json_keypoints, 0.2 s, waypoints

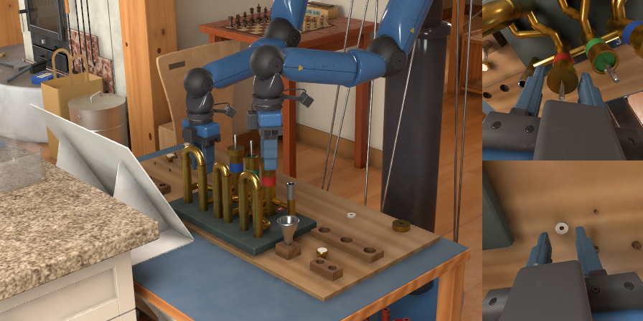R 508 -180 56, 0 0 -100, 4 -100 0, 35. L 547 115 168, 1 0 -100, -58 -81 0, 47. Base. Camera 1668 1336 829, -60 -71 -37, -75 66 -3
{"right": {"points": [507.8, -180.0, 175.7, 506.6, -152.9, 55.6, 508.8, -207.9, 55.8]}, "left": {"points": [546.6, 114.8, 287.5, 527.8, 87.4, 167.5, 566.8, 141.8, 167.6]}, "base": [0.0, 0.0, 0.000]}

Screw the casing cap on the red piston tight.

{"right": {"points": [507.7, -179.8, 175.5, 506.8, -152.8, 55.4, 508.9, -207.7, 55.6]}, "left": {"points": [547.5, 114.7, 287.9, 542.5, 81.3, 168.0, 553.1, 147.5, 167.8]}, "base": [-0.1, -0.1, 0.000]}
